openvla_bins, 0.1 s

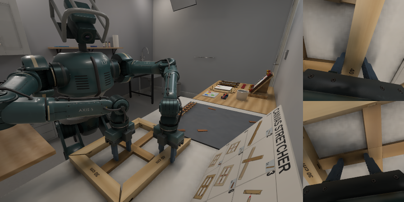R -117 208 571, 0 94 35, 60 -28 75, 57. L 62 218 564, 0 94 35, 74 24 -63, 44. Base. Camera 422, 0 -94 -35

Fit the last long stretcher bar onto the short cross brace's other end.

128 128 128 128 128 128 131 127 128 129 128 125 127 78 128 128 128
